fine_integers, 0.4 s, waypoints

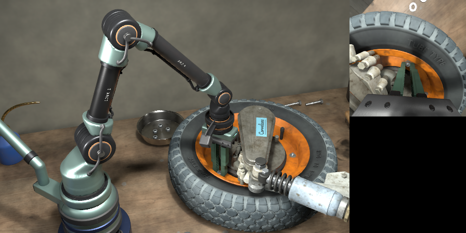R 296 -174 89, 0 0 -100, -5 100 0, 12. Camera -546 -686 971, 64 49 -58, 58 -82 -6
29645,-17421,8945,-708,31390,-17,1223

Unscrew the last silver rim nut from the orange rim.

29652,-17416,8946,378,31404,-12,2722
